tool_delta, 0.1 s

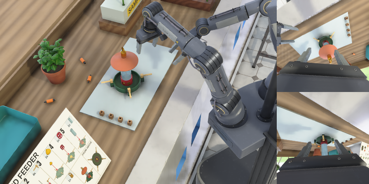R 96 1396 1398, -64 76 -11, 17 0 -99, 79. L -36 1224 1294, -16 98 8, -81 -8 -57, 80. Base. Camera 2536, -5 77 64, 100 6 0

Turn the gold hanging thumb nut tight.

R500499501500500500500 L504498498500501500500 B500500500
